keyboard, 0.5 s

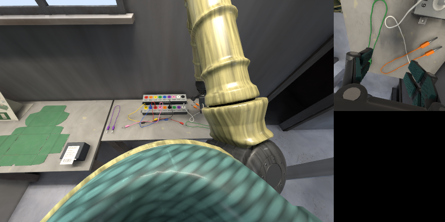R 281 686 526, 25 96 -8, 11 5 99, 80. Base. Head -30 54. Camera 836, 0 81 58, 100 0 0

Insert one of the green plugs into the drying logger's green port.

> d47 f11 s53 k3 e4 l19
